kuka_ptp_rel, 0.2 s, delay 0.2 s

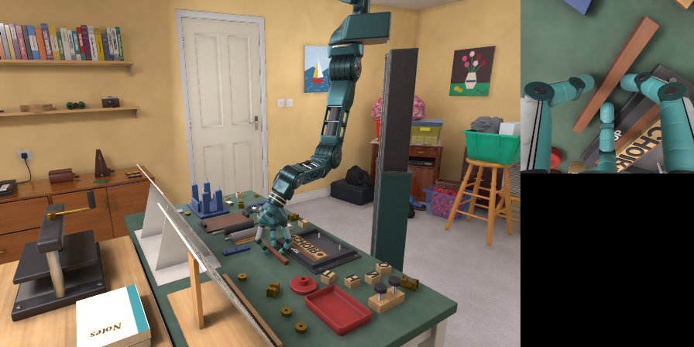R joints -68 16 77 -18 -57 -151, 275 413 17, 0 -1 -100, -71 -70 1, 37, tips 0 -27 152, 23 13 152, -23 13 153. Torso joints 792. Base. Camera 52 1331 526, 27 -93 -26, -96 -27 -3

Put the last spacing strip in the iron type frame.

PTP_REL {A1 0.00, A2 0.04, A3 -0.08, A4 -0.01, A5 0.04, A6 0.01}
GRIP(23.6)
SET_thumb({thumb_x 0.0, thumb_y -2.3, thumb_z -1.0})
SET_index({index_x 0.7, index_y -0.2, index_z -0.9})
SET_middle({middle_x -0.5, middle_y 0.7, middle_z -1.9})
